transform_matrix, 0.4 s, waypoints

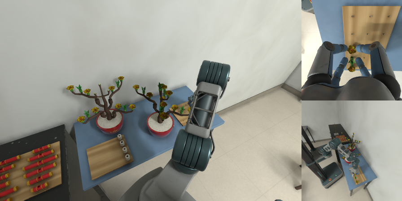R 240 -577 76, 0 1 -100, 46 -89 -1, 41, tips 0 -30 158, 29 0 157, 0 30 157, -30 0 157. Base. Head -45 44. Camera -2 105 787, 51 -51 -69, -71 -71 0
matrix: 0.888 0.460 0.001 0.240 0.460 -0.888 0.006 -0.577 0.004 -0.005 -1.000 0.076; gripper: 0.041; thumb: 0.000 -0.030 0.158; index: 0.029 0.000 0.157; middle: 0.000 0.030 0.157; ring: -0.030 0.000 0.157
base: 0.000 0.000 0.000
head: -0.787 0.767

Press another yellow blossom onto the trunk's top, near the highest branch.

matrix: 0.893 0.451 0.000 0.241 0.451 -0.893 0.000 -0.579 0.000 0.000 -1.000 0.064; gripper: 0.040; thumb: 0.000 -0.030 0.157
